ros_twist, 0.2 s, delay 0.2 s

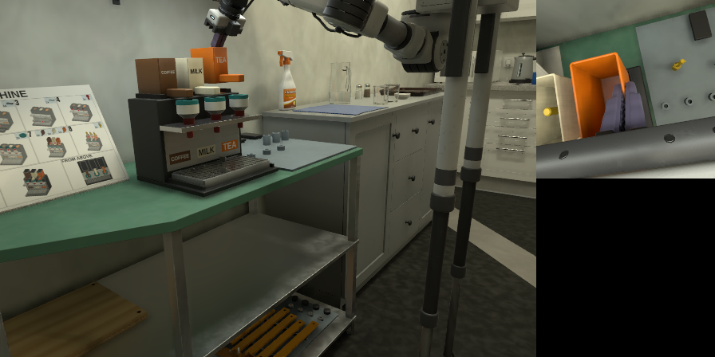R 766 287 1148, 56 -2 -83, -2 -100 1, 3. Base. Camera -123 1178 1103, 59 -76 -27, -79 -61 -3

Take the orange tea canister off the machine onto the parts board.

twist: {linear: {x: -0.181, y: -0.134, z: -0.033}, angular: {x: 0.01, y: -0.02, z: -0.71}}
gripper: {position: 0.000}
cmd_vel: {linear: {x: 0.000, y: 0.000}, angular: {z: 0.00}}
